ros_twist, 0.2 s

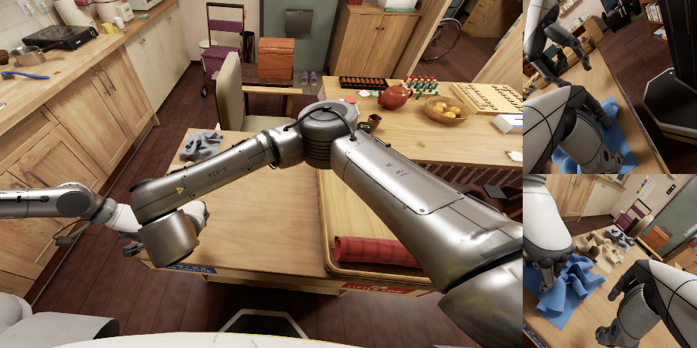R 366 204 87, 0 0 -100, 99 17 0, 28, tips 14 20 134, 16 81 135, 6 47 80, -10 44 71. L 351 350 24, -1 0 -100, -3 100 0, 28, tips 14 -20 134, 17 -81 136, 7 -47 80, -11 -43 71. Base. Camera 131 9 638, 63 4 -77, 7 -100 0

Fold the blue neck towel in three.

right_twist: {linear: {x: 0.000, y: 0.000, z: 0.000}, angular: {x: 0.00, y: 0.00, z: 0.00}}
right_gripper: {position: 0.029}
right_thumb: {thumb_x: 0.000, thumb_y: 0.000, thumb_z: 0.000}
right_index: {index_x: 0.000, index_y: 0.000, index_z: 0.000}
right_middle: {middle_x: 0.000, middle_y: 0.000, middle_z: 0.000}
right_ring: {ring_x: 0.000, ring_y: 0.000, ring_z: 0.000}
left_twist: {linear: {x: 0.001, y: -0.002, z: -0.032}, angular: {x: 0.00, y: 0.00, z: 0.00}}
left_gripper: {position: 0.028}
left_thumb: {thumb_x: 0.000, thumb_y: 0.000, thumb_z: 0.000}
left_index: {index_x: 0.000, index_y: 0.000, index_z: 0.000}
left_middle: {middle_x: 0.000, middle_y: 0.000, middle_z: 0.000}
left_ring: {ring_x: 0.000, ring_y: 0.000, ring_z: 0.000}
cmd_vel: {linear: {x: 0.000, y: 0.000}, angular: {z: 0.00}}
